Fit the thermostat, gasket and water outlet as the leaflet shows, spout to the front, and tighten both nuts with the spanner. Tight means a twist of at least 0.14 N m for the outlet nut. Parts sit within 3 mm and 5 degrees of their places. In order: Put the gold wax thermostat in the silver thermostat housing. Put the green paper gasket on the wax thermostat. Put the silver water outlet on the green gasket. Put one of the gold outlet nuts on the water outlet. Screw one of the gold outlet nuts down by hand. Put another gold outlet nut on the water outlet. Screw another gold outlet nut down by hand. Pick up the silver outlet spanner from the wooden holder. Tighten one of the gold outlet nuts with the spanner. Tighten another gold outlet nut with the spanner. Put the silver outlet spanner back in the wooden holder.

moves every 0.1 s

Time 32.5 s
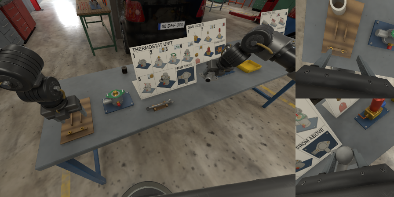C548 R586605388503582558600499496051e627556307 L417613319492598519592500538078e370521289 E493548

R443500478500488501500e490476510
R445500478499489501500e486476512
R445500478499489500500e483477513
R444499478500488500500e480476514
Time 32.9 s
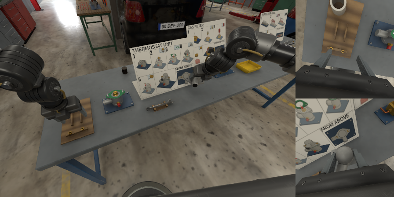C548 R563606380494582557599500512051e622547312 L417614319492598519592500538078e370521289 E493548

R446501478500489500500e477480515
R446499479499489500500e474487517
R445499478499489500500e472493518
R445499478500488501500e470493517
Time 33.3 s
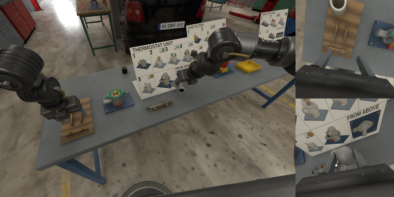C548 R540606371485582555596500527051e611541319 L417613319492598519592500538078e370521289 E493548

R446499479500489500500e467485516
R446500479500489500500e462484516
R445499480500489500500e461488515
R444499482500488500500
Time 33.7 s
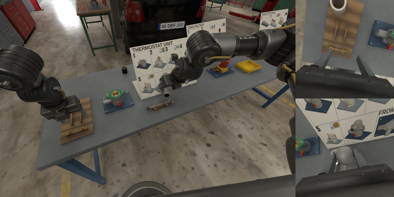C548 R521606364477582553592500540051e596536326 L417613319492598519592500538078e370521289 E493548

R445499486500489500500
R444500489499489500500
R444500492499489500500
R443499495500489501500
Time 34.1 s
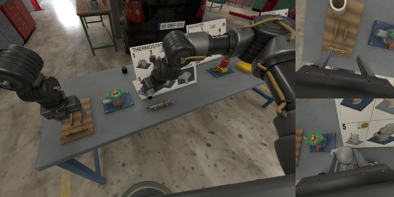C548 R495606359468582547583500556051e578536331 L417613319492598519592500538078e370521289 E493548

R442498497501489501500e458501505
R443499499500489501500
R446499499500489500500
R450499499500490500500
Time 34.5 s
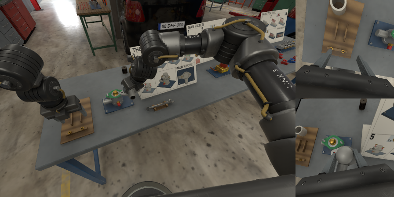C548 R471606359461582542573500568051e560537333 L417613319492598519592500538078e370520289 E493548

R461498500501492501500
R472498500500495501500
R487499500
R496499499500499500500
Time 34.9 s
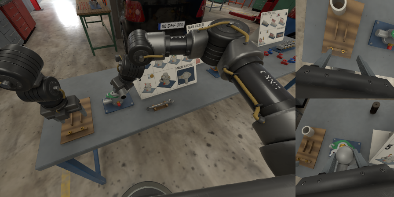C548 R461605359458582539569500573051e551538332 L417613319492598519592500538078e370521289 E493548

hold
hold
hold
R500499500
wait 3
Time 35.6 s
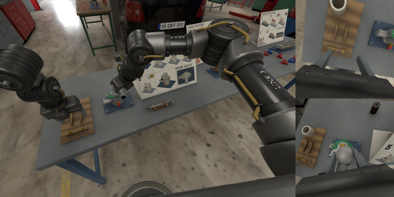C548 R461605359458582539568500573051e550538332 L417613319492598519592500538078e370521289 E493548

R493500504
R485500508
R479500511500499500500
R479501511
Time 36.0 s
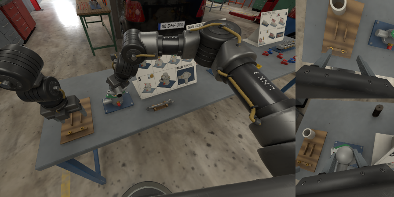C548 R455606363458582539568500573051e546539332 L417613319492598519592500538078e370521289 E493548

R485505508
R492507504
R498505501
hold
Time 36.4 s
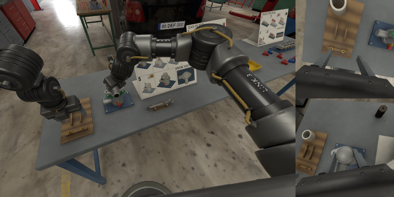C548 R452608364458582539568500574051e541541331 L417613319492598519592500538078e370520289 E493548

hold
hold
R500500499500499500500
R500501499
R500503500
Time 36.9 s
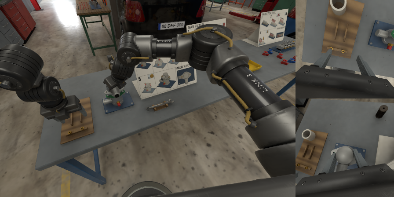C548 R452609364458582538567500574051e541541331 L417613319492598519592500538078e370521289 E493548

R500504500
R500505500
R501505499
R500505500
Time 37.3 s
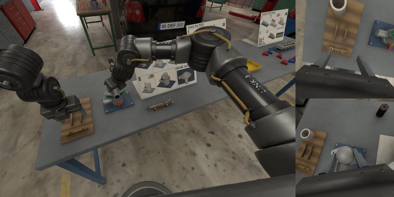C548 R452610364458582539567500574051e541542332 L417613319492598519592500538078e370521289 E493548

R500505500
R500504500
R500505499
R500505500
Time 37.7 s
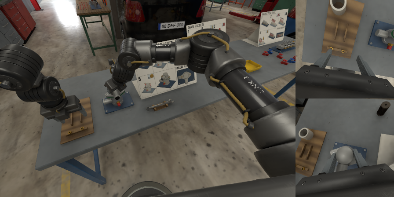C548 R452613364458582539567500574051e541544332 L417613319492598519592500538078e370521289 E493548

R500504500
R500503500
R500502499
hold
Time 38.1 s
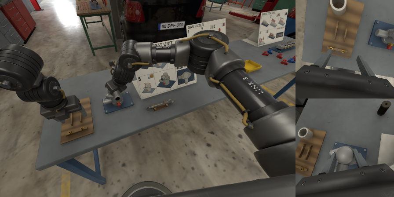C548 R452614364457582539567500574051e541545332 L417613319492598519592500538078e370521289 E493548

hold
R500500500500500500500
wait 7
R500500500500500500513 L500500500500499500460
R500501500 L500502499499494499460
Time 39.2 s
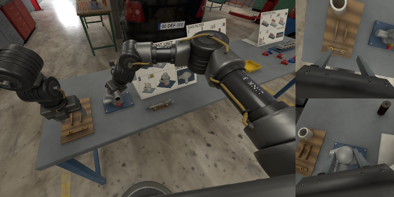C548 R452614364457582539567500574061e542545332 L417613319492598519592500540077e370521289 E493548

R500502500 L501505499498488498460
L501508499498482497460
R500498500 L501509498497478497470
R500488500 L502510498497476496500
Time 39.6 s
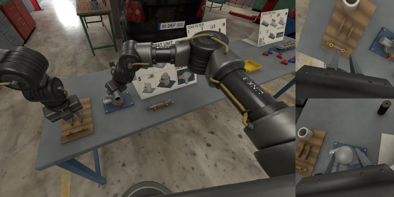C548 R452614364457582539567500574064e542545332 L417617319492599513578498563026e371523291 E493548

R502477499 L502511498497475496500
R510472497500498500500 L502511498497475496500
R521475493500495499500 L502510498497475496500e500506503
R535484490500491500500 L503510499497475495500e499505501
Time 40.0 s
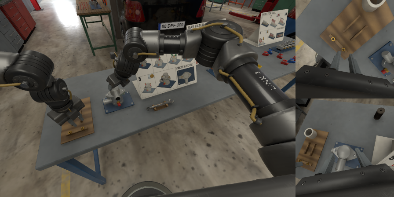C548 R457604362456582537564500577064e547539332 L418621318494600506551497586026e372526293 E493548

R546495487500489500500 L503510499497476496500e497508501
R553501486499489500500 L503510499497476496500e497511501
R553504485499490500500 L503509499497479497500
R553506485500492500500 L501507499498483497500
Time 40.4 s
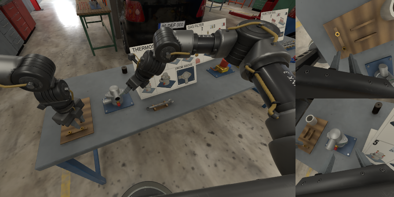C548 R478604356451582530552500586064e570539333 L419625318498600501520499598026e371530293 E493548

R552507485500493500500 L501504499499488498500
R553508485499494499500 L500502499
R553508485499494499500
R553508486500494500500e556506480 L500500500500500500500
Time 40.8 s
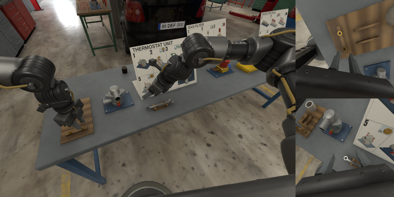C548 R500607350449582526544500590064e593542328 L419626317500600500513500599026e370531293 E493548

R552508486500494500500
R553508485499494500500
R552508485499494500500
R553507486500494500500
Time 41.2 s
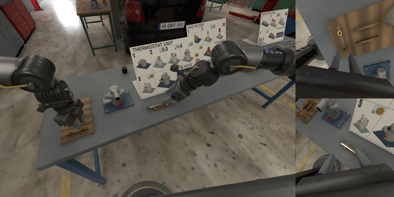C548 R521610344446582521537500593064e616546317 L419626317500600500513500599026e370531293 E493548

R553508486500494500500
R552507485499494500500
R552507485499494499500
R552507485500495499500e535503457
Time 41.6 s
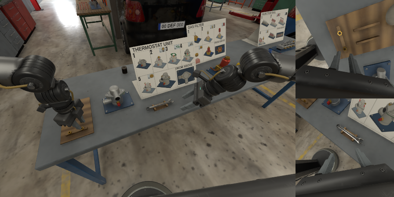C548 R543613338445582517529500596064e634549300 L419626317500600500513500599026e370531293 E493548

R552508486500495500500e533503455
R553508486500494500500
R552507486499494500500
R549507486499495500500
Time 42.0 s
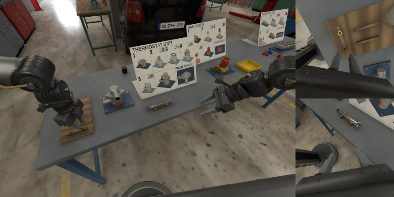C548 R564616332444582512521500598064e646551281 L419626318500600500513500599026e370531293 E493548

R545506487500495500500
R535505490500496499500
R524503493500497499500
R513502497
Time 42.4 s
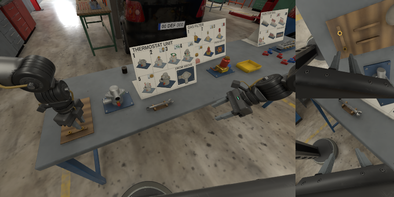C548 R578618328443582510516500599064e651553270 L419626318500600500513500599026e370531293 E493548

hold
L500500500
hold
hold
L499509499
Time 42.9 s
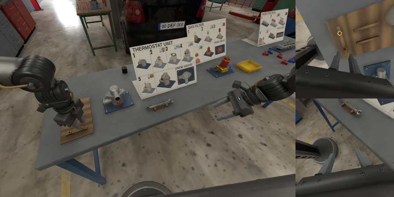C548 R578618328443582509516500599064e651553269 L419626317500600500513500599026e370531293 E493548

L498519498
L498523498
L499519500
L500511500
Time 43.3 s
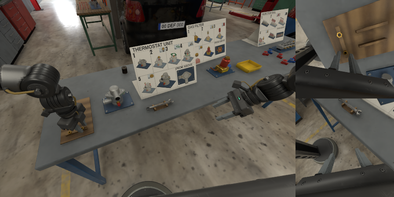C548 R578618328444582509516500599064e651553269 L419634317500600500513500599026e370537294 E493548

hold
hold
hold
hold
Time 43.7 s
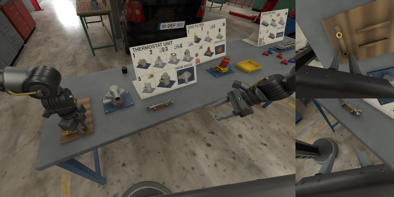C548 R578618328443582509516500599064e651553269 L419635317500600500513500599026e370538295 E493548

L499500500500500500483
hold
L500500500
hold
hold
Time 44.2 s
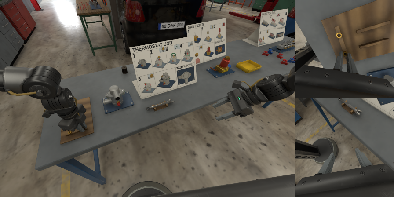C548 R578618328443582509516500599064e651553269 L419635317500600500513500599013e370538295 E493548

hold
L500494500
L500482500500499500500
L504471504500497500500e503478497
L510465510500495500500e508473500
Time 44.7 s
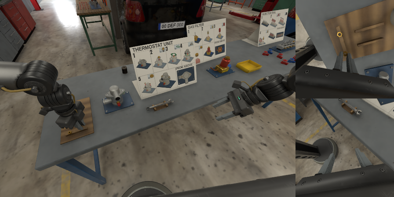C548 R578618328444582509516500599064e651553269 L419628318500600500511500599013e370533294 E493548

L518466519499493500500e518475508
L525472529499491500500e527481515
L530478536500490500500e534486520
L533480538500490500500e537489521
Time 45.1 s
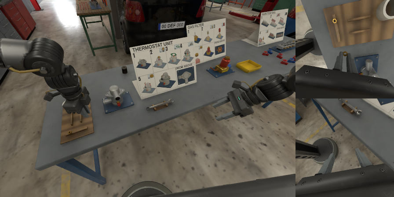C548 R578618328444582509516500599064e651553269 L428616328500600500499500600013e380525299 E493548

L533480537500490500500e538489520
L533481536501489500500e541485517
R500500499 L533482537501489500500e545483515
L533484538501489500500e548488515
